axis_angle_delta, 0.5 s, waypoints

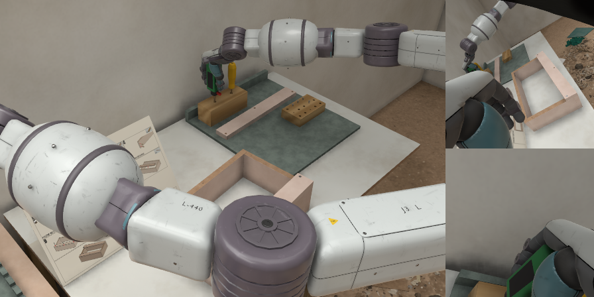R 994 -340 164, 6 -5 -100, 83 -55 8, 32, tips 4 32 150, 33 80 153, 10 89 156. L 750 474 406, 0 0 -100, 8 100 0, 51, tips 21 -22 153, 30 -93 155, 6 -93 155. Base. Camera 189 902 1078, 40 -66 -63, -85 -52 0

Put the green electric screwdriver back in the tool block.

right position: 0.0 -0.1 -1.0; rotation: -0.41 -0.90 -0.17 0.4; gripper: 1.8; thumb: 1.1 3.8 -1.1; index: -0.2 -1.4 -0.5; middle: -0.3 -2.4 -0.9
left position: -0.1 0.0 0.1; gripper: 5.1; thumb: 0.0 0.0 0.0; index: 0.0 0.0 0.0; middle: -0.1 0.0 0.0
base: 0.0 0.0 0.0
